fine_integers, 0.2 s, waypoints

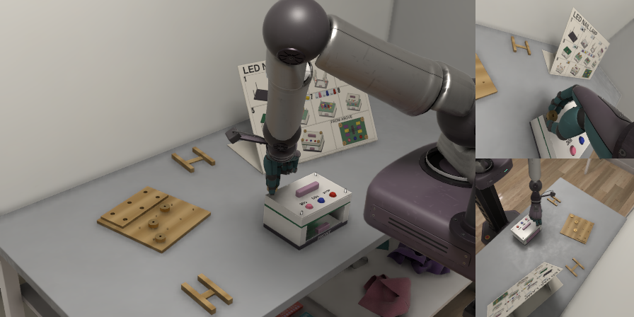R 475 26 118, 2 -1 -100, 63 -78 2, 18, tips 14 31 124, 24 63 125, 6 64 124, -10 43 56, -22 41 51. Base. Camera -356 961 891, 62 -61 -49, -69 -73 3
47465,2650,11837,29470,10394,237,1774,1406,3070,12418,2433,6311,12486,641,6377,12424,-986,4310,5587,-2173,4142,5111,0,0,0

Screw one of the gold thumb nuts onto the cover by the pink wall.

47478,2687,11472,29420,10521,217,246,1489,4144,12127,2358,5905,12378,619,5931,12292,-997,4337,5565,-2135,4142,5112,-4,-9,0
